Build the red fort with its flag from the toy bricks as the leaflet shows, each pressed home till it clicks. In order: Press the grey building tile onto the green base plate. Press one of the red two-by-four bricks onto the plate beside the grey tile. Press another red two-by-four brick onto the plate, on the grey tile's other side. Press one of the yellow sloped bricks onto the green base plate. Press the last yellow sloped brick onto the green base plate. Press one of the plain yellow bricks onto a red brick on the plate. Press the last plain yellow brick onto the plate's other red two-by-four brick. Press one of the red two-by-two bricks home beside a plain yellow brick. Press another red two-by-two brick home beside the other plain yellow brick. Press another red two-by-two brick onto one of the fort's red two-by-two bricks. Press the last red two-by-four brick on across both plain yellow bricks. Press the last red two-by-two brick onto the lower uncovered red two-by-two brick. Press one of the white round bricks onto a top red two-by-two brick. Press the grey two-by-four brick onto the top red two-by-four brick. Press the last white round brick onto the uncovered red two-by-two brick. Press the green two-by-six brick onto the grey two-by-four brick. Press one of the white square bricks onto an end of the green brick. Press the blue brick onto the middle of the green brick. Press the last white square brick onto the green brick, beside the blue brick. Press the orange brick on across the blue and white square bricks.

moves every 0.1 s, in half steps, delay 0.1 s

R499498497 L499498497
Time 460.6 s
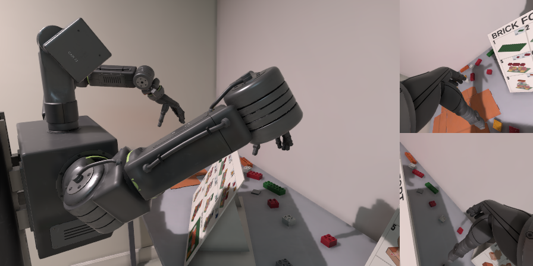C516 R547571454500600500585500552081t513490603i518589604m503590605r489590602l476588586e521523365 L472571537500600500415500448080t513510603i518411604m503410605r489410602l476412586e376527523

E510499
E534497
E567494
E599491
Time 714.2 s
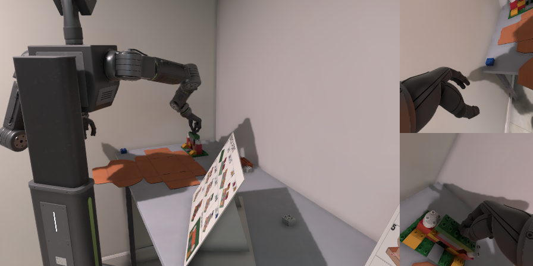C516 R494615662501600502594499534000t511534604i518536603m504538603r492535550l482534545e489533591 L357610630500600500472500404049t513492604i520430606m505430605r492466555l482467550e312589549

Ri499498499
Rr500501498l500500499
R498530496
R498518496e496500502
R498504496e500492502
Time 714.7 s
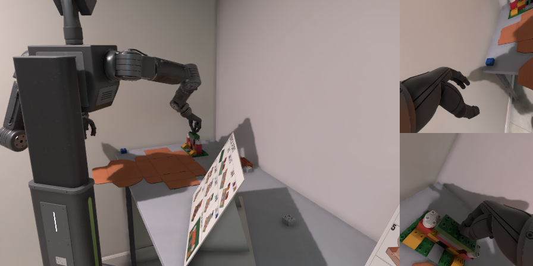C516 R494615662501600501594499534000t511535604i518536603m505538603r492536547l482535543e489533591 L357610630500600500472500404049t513492604i520430606m505430605r492466555l482467550e312589549

R498492496
R501482494i499498499m500496498
R510474481498502500500t502507497i501507502m500504500r499499501l500500501
R525472464500506500500t501487501i503520503m501519502r500499502l500499503
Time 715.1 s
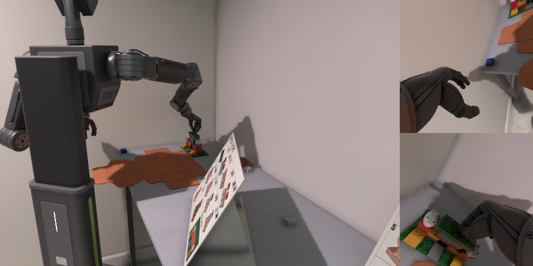C516 R494615662500600500594500534000t512536604i519538604m505539604r492536547l482535543e489532591 L358611631500600500472500404049t513492604i520430606m505430605r492466555l482467550e312589549

R546486436500518500500t500474501i503531502m500529502r500498507l501498506
R566504414500530500500t499473501i501526500r500499505
R579520398500540500500t499481500i499517498m500516500r500499503e543498446
R584526392500544500500t500492499m500506499r500500502
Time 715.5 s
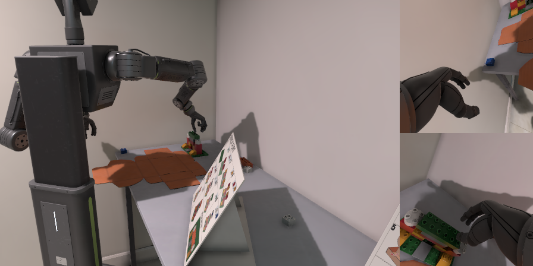C516 R500612654500600500596500527035t512517605i522564607m505564606r492534552l482533548e496529584 L358610631500600500472500404049t513492604i520430606m505430605r492466555l482467550e312589549

R586526392500544500500t501497500l500500501
R586526390498544500500r500500502l500500501
R586526390498546500500
R586526390500546500500
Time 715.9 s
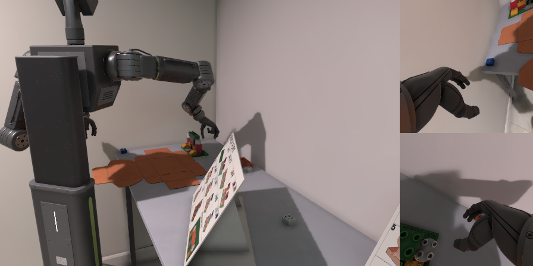C516 R514616637500600500600500502049t512508604i520570605m505570605r492534554l482533550e503530574 L358610631500600500472500404049t513492604i520430606m505430605r492466555l482467550e312589549

R586526390500546500500e525504443
R586526390500546498500
R586526390500546498500
R586526390498546500500
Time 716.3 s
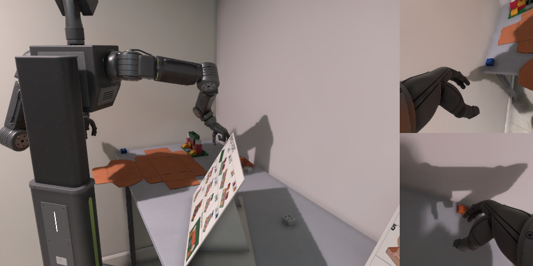C516 R529621619500600500597500476049t513508605i520570605m505570605r492534555l482533550e507531564 L358610631500600500472500404049t513492604i520430606m505430605r492466555l482467550e312589549

R586526390498544500500
R584526390500544500500
R583526392500544498500e505510469
R579524398500542498500
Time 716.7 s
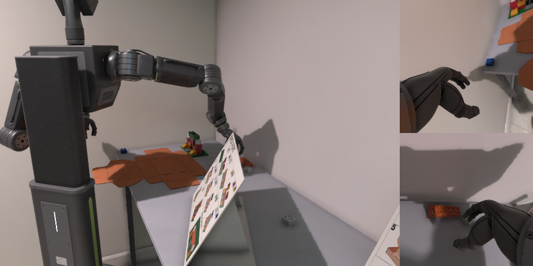C516 R543625601499600500588501453049t513508605i520570605m505570605r492534555l482533550e510533556 L358610631500600500472500404049t513492604i520430606m505430605r492466555l482467550e312589549

R563526418500534498500
R545528442500524498500
R523520468
hold
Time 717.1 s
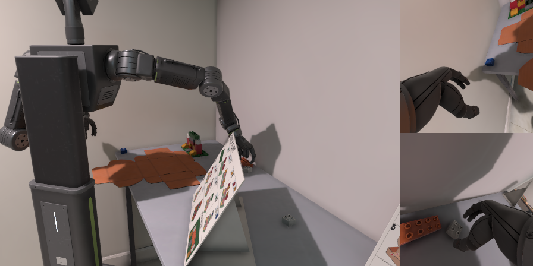C516 R554630587500600500576500436049t513508605i520570605m505570605r492534555l482533550e510535553 L358610631500600500472500404049t513492604i520430606m505430605r492466555l482467550e312589549

hold
hold
R498498498500500500500
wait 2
R498514504t500505500i500495500m500495500
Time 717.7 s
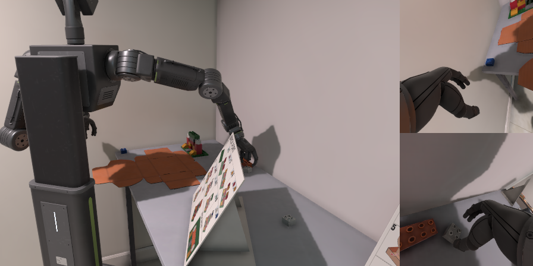C516 R556632585500600500575500434049t513508605i520570605m505570605r492534555l482533550e509536553 L358610631500600500472500404049t513492604i520430606m505430605r492466555l482467550e312589549

R499528510500498500500
R499538510t500505500i500495500m500495500
R499540506t500504500i500495500m500495500
R498528502500498500500t500504500i500495500m500495500
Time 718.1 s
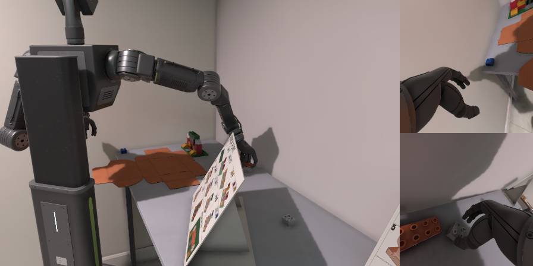C516 R556635586500600500575500434040t513513605i520565605m505565605r492534555l482533550e508539556 L358610631500600500472500404049t513492604i520430606m505430605r492466555l482467550e312589549

Rt500504500i500495500m500495500
Rt500504500i500495500m500495500
Rt500505500i500495500m500495500
Rt500502500i500495500m500495500
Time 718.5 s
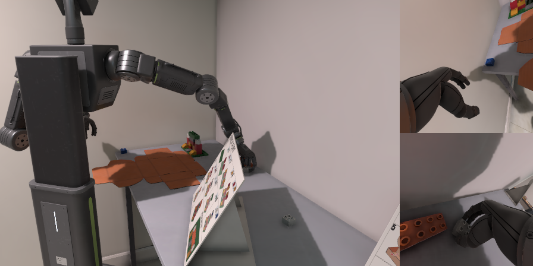C516 R556639587500600500576500435031t513517605i520560605m505560605r492534555l482533550e506542558 L358610631500600500472500404049t513492604i520430606m505430605r492466555l482467550e312589549

Rt500504499i499499500m500499499
Rt501510498i499497499m500497498r500500499l500501499
R498498498t501516496i499495498m500495497r500500498l501500498
R498482498t501516496i499493498m500493498
R496456500500498500500i499492498m499492498r500500498l501500498
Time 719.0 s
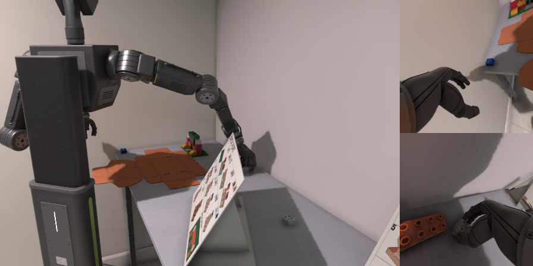C516 R556639587500600500576500435028t513518604i520558605m505558605r492534554l482533549e506542558 L358611631500600500472500404049t513492604i520430606m505430605r492466555l482467550e312589549

R485426513500488500500r500500498l500500498
R467408533500474500500r500500498l500500498
R445410557500464500500r500500498l500500498e521438470
R425424579500458500500e511452493
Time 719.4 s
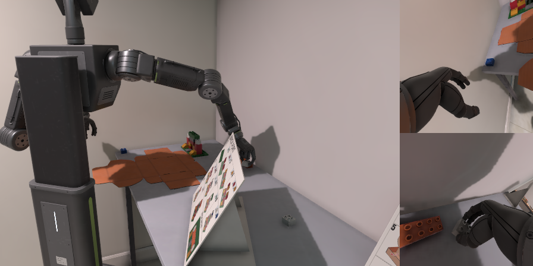C516 R554630589500600500579500439027t513519604i520558605m505558605r492534552l482533547e509535553 L358610631500600500472500404049t513492604i520430606m505430605r492466555l482467550e312589549

R412444592500456500500r500500498l500500498e503470512
R405456601500454500500e497480528
R403464603500454500500e492486541
R403466605500454500500r500501498l500501499e488488547
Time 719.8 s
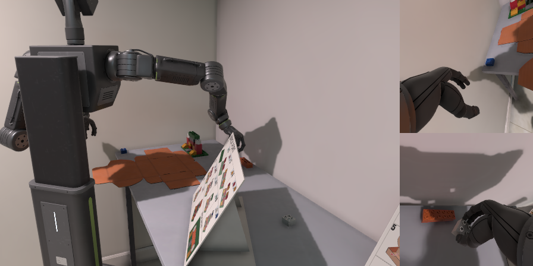C516 R542620603500600499592500460027t513519604i520558605m505558605r492534549l482533545e511529553 L358611631500600500472500404049t513492604i520430606m505430605r492466555l482467550e312589549

R403468603502454500500e485490556
R403468603502454500500
R403468603500454500500
R403466605500454500500
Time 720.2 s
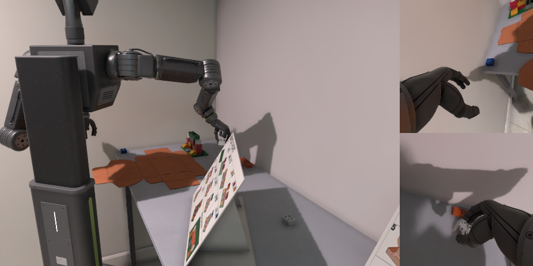C516 R526615620500600500599500485027t513519604i520558605m505558605r492535548l482534544e509527562 L358610631500600500472500404049t513492604i520430606m505430605r492466555l482467550e312589549

R403466603500454502500r499501499l500501499
R403466603500454502500e468490567
R403470601502454500500e464490568
R405476601502456500500e458494570
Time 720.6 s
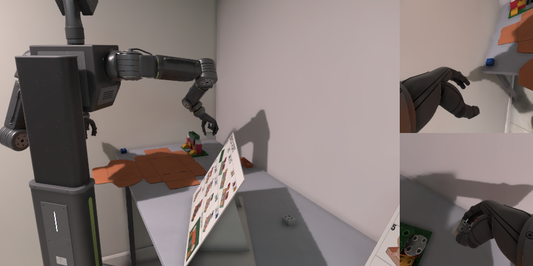C516 R511609637500600499599500511027t513519604i520558605m505558605r491536547l482535543e504526572 L358611631500600500472500404049t513492604i520430606m505430605r492466555l482467550e312589549

R417492586502462500500e459502562
R441514562500470500500
R465524535500480500500
R483520516
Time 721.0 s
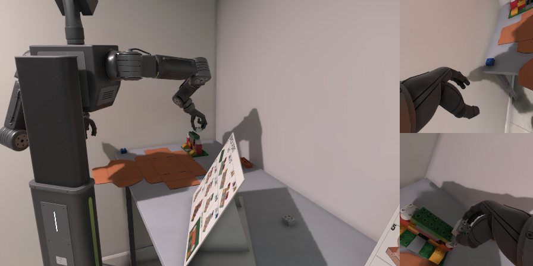C516 R497608652500600500594500533027t513519604i520558605m505558605r491536547l482535543e498526582 L358611631500600500472500404049t513492604i520430606m505430605r492466555l482467550e312589549

hold
hold
hold
hold
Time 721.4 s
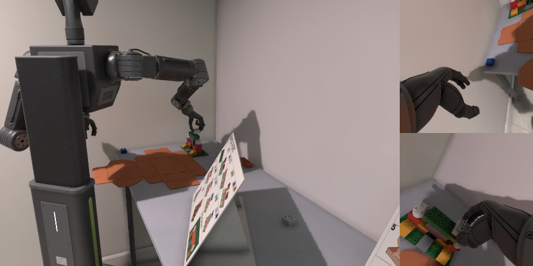C516 R495610654500600500593500537027t513519604i520558605m505558605r491536547l482535543e496528584 L358611631500600500472500404049t513492604i520430606m505430605r492466555l482467550e312589549

R498502500
R498508500500498498500
R498510500t500515497
R498510498
R498508498
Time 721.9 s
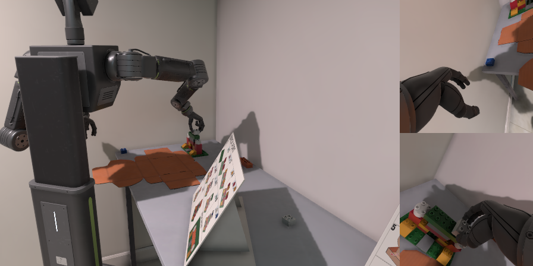C516 R495612654501600499592499538027t512519604i520558605m505558605r491536547l482535543e496528584 L358611631500600500472500404049t513492604i520430606m505430605r492466555l482467550e312589549

hold
R500504498
R500504498
hold
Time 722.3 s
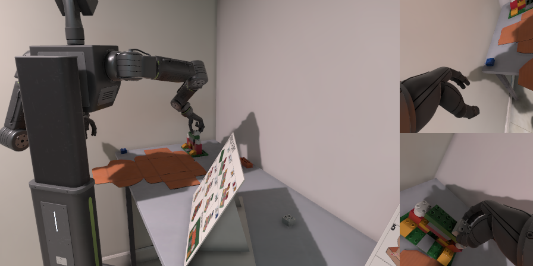C516 R495613654501600499592499538027t512518604i520558605m505558605r491536547l482535543e495529585 L358611631500600500472500404049t513492604i520430606m505430605r492466555l482467550e312589549

hold
R500504498t501519495i499491498m500491497
R500506498t503531488i498484495m500485493r500500501l500500501
R500510498t504539482i498480493m500481491
R500514498
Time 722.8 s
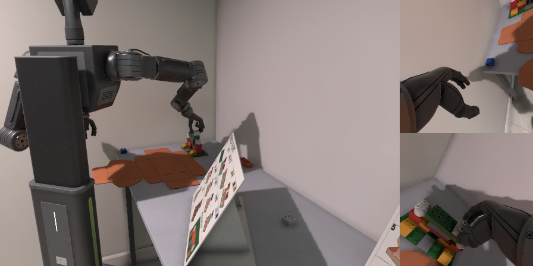C516 R495613655501600500592499538026t512519604i520557605m505557605r491536547l482535543e495529585 L358611631500600500472500404049t513492604i520430606m505430605r492466555l482467550e312589549

R500518498t505539482i498480493m499481492r500500499
R500518498l500500499
R500516498
hold
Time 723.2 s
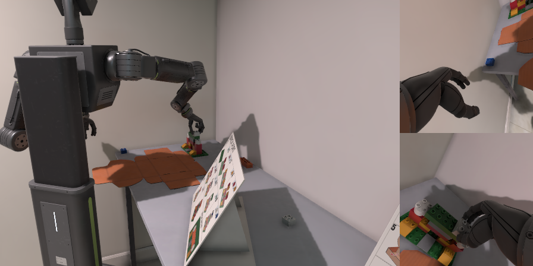C516 R495614654501600500593499538025t512520604i521557605m506557605r491536547l481535543e495530585 L358610631500600500472500404049t513492604i520430606m505430605r492466555l482467550e312589549

hold
R500508498t503530488i497484495m499485494
R500504498t501511498i499495499m500495499
R500500498t500499500i500501500m500501500
Rt500499500
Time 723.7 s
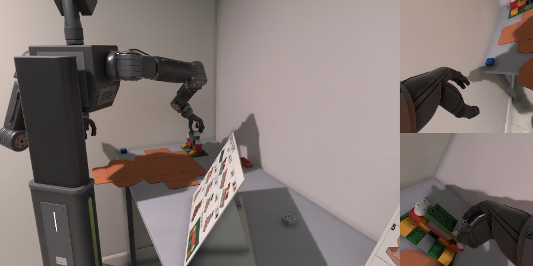C516 R495614654501600500593499538026t512519604i520558605m506558605r491536547l481535543e495530585 L358611631500600500472500404049t513492604i520430606m505430605r492466555l482467550e312589549

R500498498t500499500i501502500m500502500
R498492498m500501500
R496470498500498500500t500497500i500504500m500504500
R488446497500494500500t501491499i499509500m500509500r500500503l501499503
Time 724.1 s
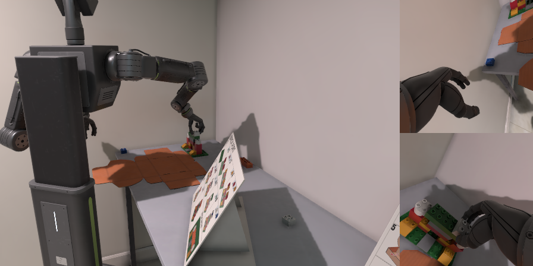C516 R495614654501600499592499538031t512517604i521560605m506560605r491536547l481535543e495530585 L358611631500600500472500404049t513492604i520430606m505430605r492466555l482467550e312589549

R456440498500478500500t501493500i499508500m500508500r500499503e511462493
R417450498500462500500t500496500i499504500m500504500r500498506l501499505e506466497
R387476498500450500500r500500504l500499503e495482509
R371502498500444500500t500501500r500500503e486498517
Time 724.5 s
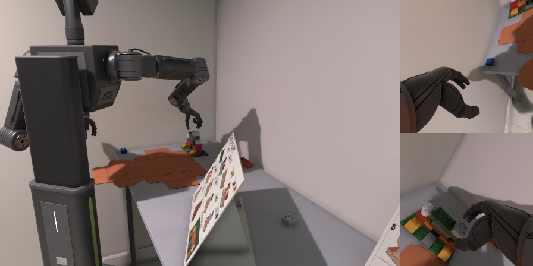C516 R489606654501600500588499547045t513510604i520568605m506568605r491535550l482534546e497525583 L358610631500600500472500404049t513492604i520430606m505430605r492466555l482467550e312589549

R365520498500442500500r500500502l500500501e476506528
R363528496500440502500r500500502l501500501e471512533
R361530497500442502500e465518535
R363532496500442502500l500500501e463520536
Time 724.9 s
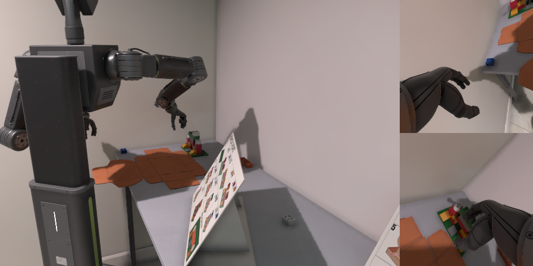C516 R468608655502600500569499572044t512510604i520567605m506567605r492534554l482533548e494525587 L358611631500600500472500404049t513492604i520430606m505430605r492466555l482467550e312589549

R361532497500442502500r500499501l500500501e457522538
R363532498500442502500l500500501e453524538
R363532498500442502500e446524541
R363532498500442500500e443524539
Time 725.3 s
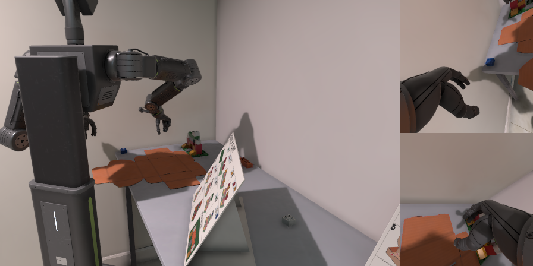C516 R446613654501600500542499591044t513510604i520567605m506567605r492534555l482533549e487529594 L358610631500600500472500404049t513492604i520430606m505430605r492466555l482467550e312589549

R363532496500442502500e437524540
R363532496500440502500e431522540
R363530496500442502500e427522539
R365532498500442502500e428534531
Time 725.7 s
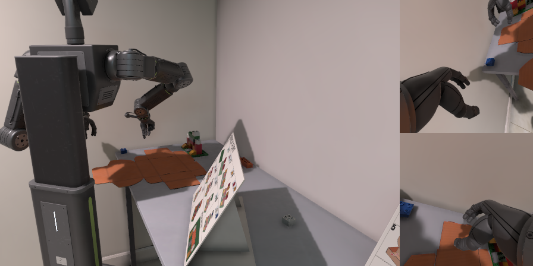C516 R424618654501600500510500600044t513510604i520567605m506567605r492534555l482533549e477533600 L358611631500600500472500404049t513492604i520430606m505430605r492466555l482467550e312589548

R369534498500444502500e435556516
R379536499502446502500e438564508
R407540498502456502500e452566498
R440542498502470502500e465560491
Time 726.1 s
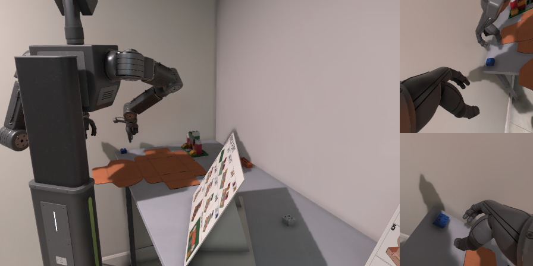C516 R402624654500600500478500597044t513510604i520567605m506567605r492534555l482533549e465540604 L358611631500600500472500404049t513492604i520430606m505430605r492466555l482467550e312589549

R470532497500484500500e481544490
Re491524493
R498506498
hold
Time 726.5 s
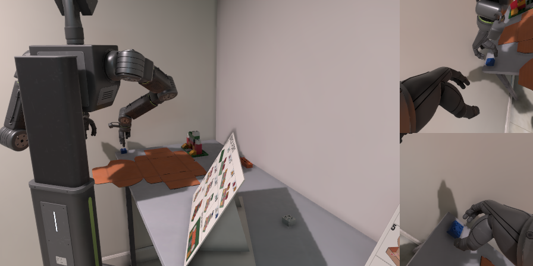C516 R394630654500600500465500594044t513510604i520567605m506567605r492534555l482533549e461547603 L358611631500600500472500404049t513492604i520430606m505430605r492466555l482467550e312589549

hold
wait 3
R504500500
hold
hold
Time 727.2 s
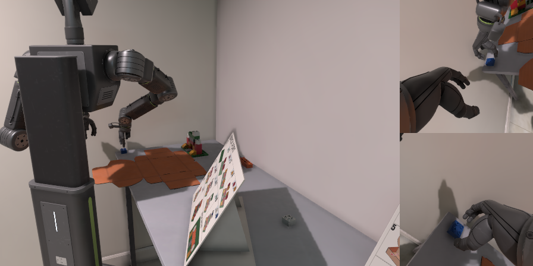C516 R394630654500600500465500594044t513510604i520567605m506567605r492534555l482533549e461548603 L358611631500600500472500404049t513492604i520430606m505430605r492466555l482467550e312589549

hold
R500498498
hold
R500500500t500503500i500497500m500498500
R497516506500498500500t500505500i500495500m500495500
R493534515t500505500
R493546515t500505500i500495500m500495500
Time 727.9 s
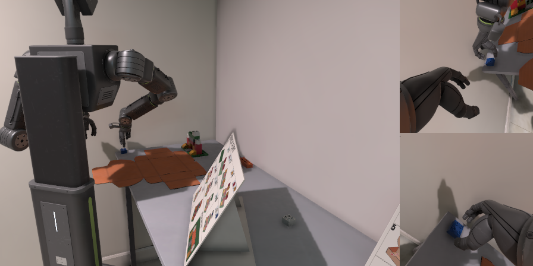C516 R394631655500600500465500593040t513512604i520565605m506565605r492534555l482533549e460548603 L358611631500600500472500404049t513492604i520430606m505430605r492466555l482467550e312589549

R495548509502498502500t500504500i500495500m500495500
R498534504t500504500
Rt500504500i500495500m500496500
Rt500499500i500501500m500495500
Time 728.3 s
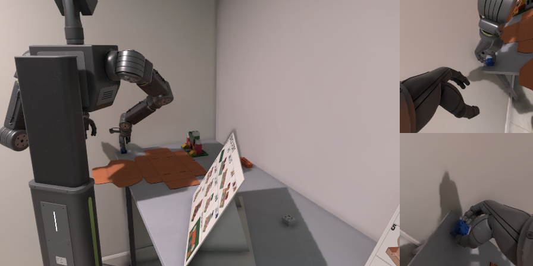C516 R393638657500600500464500593030t513517604i520559605m506559605r492534555l482533549e456553602 L358611631500600500472500404049t513492604i520430606m505430605r492466555l482467550e312589549

R502502498500500500500t500502500i500499500m499500500
Rt501508499i499497499m499498499r500500499
Rt501515497i499493499m499496498r500500497l501500498
Rt501516496i499493498m500494498
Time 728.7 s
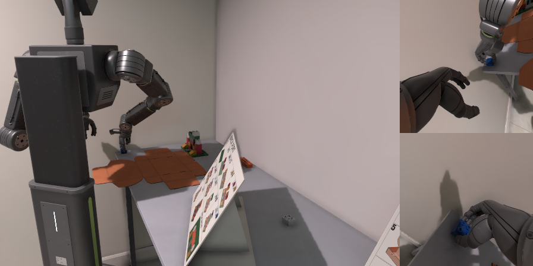C516 R393639657499600500463499593029t513517605i520559605m505558605r492534555l482533549e456553602 L358611631500600500472500404049t513492604i520430606m505430605r492466555l482467550e312589549

Ri499492498m500493498
R504486496500502500500r500500498l500500498
R511460489500504500500r500500498e525472506
R529430483500516500500r500500498l500500498e551458503
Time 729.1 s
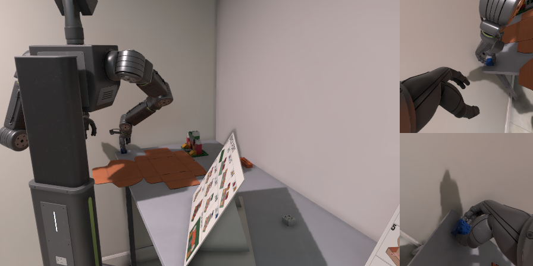C516 R393639657500600500463500593027t513519604i519558605m505558605r492533552l482533547e456553602 L358611631500600500472500404049t513492604i520430606m505430605r492466555l482467550e312589549

R554408477500532500500e572450495
R578400477500546500500r500500498l501501498e585450486
R596398477500554500500e588450478
R609404482500558500500e586452472
